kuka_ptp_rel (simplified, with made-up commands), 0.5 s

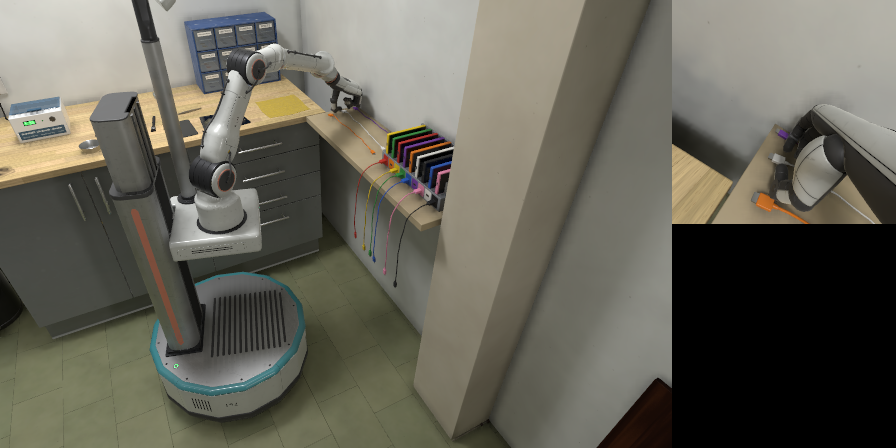R joints -46 30 80 -27 37 32, 599 552 914, -1 17 -99, 94 35 5, 12, tips 24 43 154, 25 90 156, 9 61 105, -14 57 93, -30 56 84. Torso joints 392. Base. Camera 241 -1273 1728, 13 78 -61, 98 -18 -1

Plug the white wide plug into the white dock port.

PTP_REL {A1 -0.18, A2 0.67, A3 0.33, A4 -2.19, A5 -0.62, A6 3.23}
GRIP(7.5)
SET_thumb({thumb_x 0.2, thumb_y 2.0, thumb_z -0.1})
SET_index({index_x -0.3, index_y -0.2, index_z 0.6})
SET_middle({middle_x 0.2, middle_y -0.4, middle_z 0.1})
SET_ring({ring_x 0.3, ring_y 0.0, ring_z -0.4})
SET_little({little_x -0.1, little_y 0.1, little_z 0.3})
